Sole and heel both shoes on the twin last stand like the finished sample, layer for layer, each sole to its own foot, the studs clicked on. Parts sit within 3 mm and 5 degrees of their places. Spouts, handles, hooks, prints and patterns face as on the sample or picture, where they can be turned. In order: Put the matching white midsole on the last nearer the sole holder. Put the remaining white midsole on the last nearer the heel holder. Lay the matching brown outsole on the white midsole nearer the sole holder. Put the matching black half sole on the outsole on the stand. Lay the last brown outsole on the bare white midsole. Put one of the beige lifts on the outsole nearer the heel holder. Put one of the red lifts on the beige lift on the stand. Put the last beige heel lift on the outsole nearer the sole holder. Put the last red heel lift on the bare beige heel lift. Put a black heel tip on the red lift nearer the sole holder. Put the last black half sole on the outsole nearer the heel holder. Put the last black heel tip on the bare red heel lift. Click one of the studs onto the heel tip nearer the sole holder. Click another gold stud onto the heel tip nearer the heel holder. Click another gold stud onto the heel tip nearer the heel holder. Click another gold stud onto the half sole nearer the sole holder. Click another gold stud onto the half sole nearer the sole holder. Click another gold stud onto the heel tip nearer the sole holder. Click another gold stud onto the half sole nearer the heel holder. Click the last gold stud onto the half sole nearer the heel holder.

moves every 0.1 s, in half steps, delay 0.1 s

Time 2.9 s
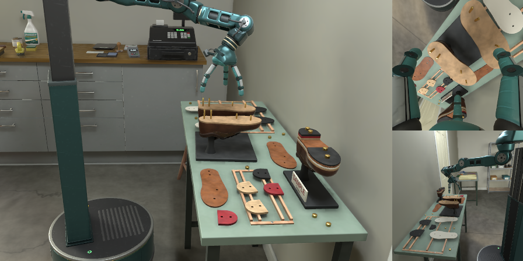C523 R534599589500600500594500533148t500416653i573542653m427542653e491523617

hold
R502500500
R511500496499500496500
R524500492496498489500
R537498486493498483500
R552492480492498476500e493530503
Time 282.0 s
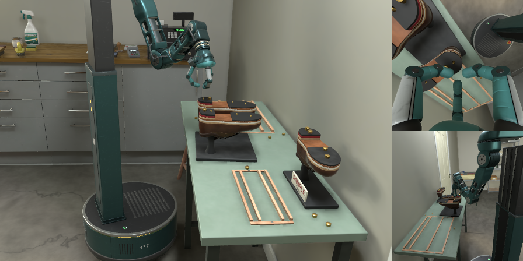C523 R514609621500600499456501590020t500482637i516509636m484509636e467591672

R493542604502492500500
R493548600502494500500
R492556596502494500500
R493562590500494500500
R494570586500494500500
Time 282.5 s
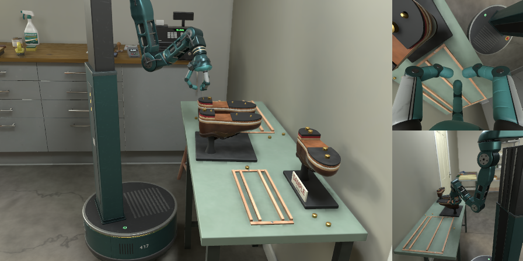C523 R513619645500600500451500587020t500482637i516509636m484509636e454598689

R494574582502494500500
R493580576502494500500
R494584572
R495586564500496500500
R495582556
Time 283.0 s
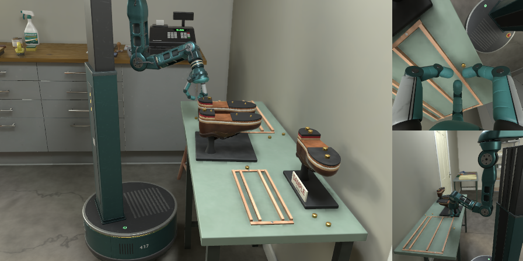C523 R511640669499600500446500584020t500482637i516509636m484509636e439599696

R495568542502496498500
R497546528
R500524514
R501506504500500500500
hold
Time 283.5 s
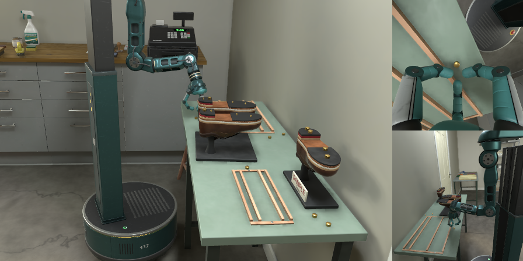C523 R510656679500600500444500583020t500482637i516509636m484509636e434599696

hold
R500512498
R501526496
R501536496
R501538496
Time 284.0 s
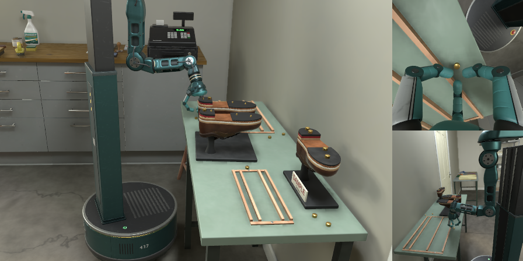C523 R510658679500600500444500583020t500482637i516509636m484509636e434599696

R500532498
R498524500
hold
R498504500
R500500500
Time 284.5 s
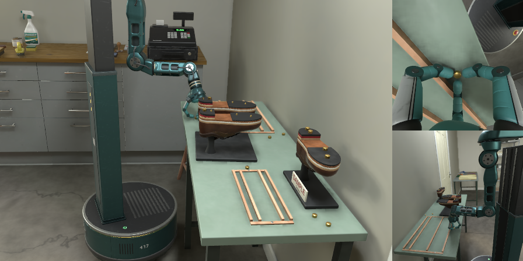C523 R510665678500600500444500583020t500482637i516509636m484509636e435599696

Rt500506500i496498500m504498500
hold
Rt500505500i496497500m504498500
Rt500505500i496497500m504497500
Rt500504500i496497500m504497500
Rt500499500i498499500m500500499
